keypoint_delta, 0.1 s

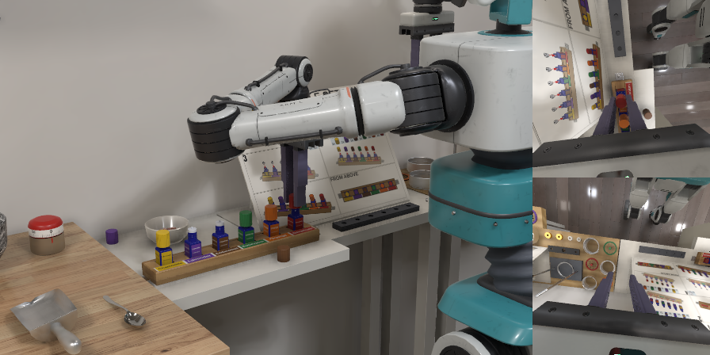R 363 292 1693, 0 100 0, -84 0 -55, 38. L 50 474 1417, 0 100 0, 58 0 -81, 23. Base. Camera 554, -1 29 96, 100 2 0

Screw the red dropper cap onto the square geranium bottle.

R500500500 L500508500487500519513500481 B500500500
